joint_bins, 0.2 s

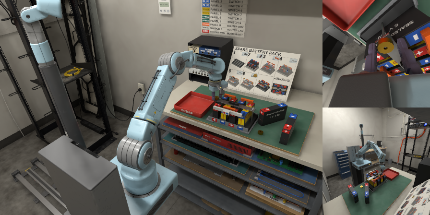R joints -9 51 -23 70 -1 74 -97, 692 -29 132, 0 0 -100, 88 -48 0, 36. Torso joints 581. Base. Camera -374 -525 836, 64 54 -54, 60 -80 -9

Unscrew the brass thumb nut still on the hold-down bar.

117 135 105 122 145 138 204 128 128 128 128 128
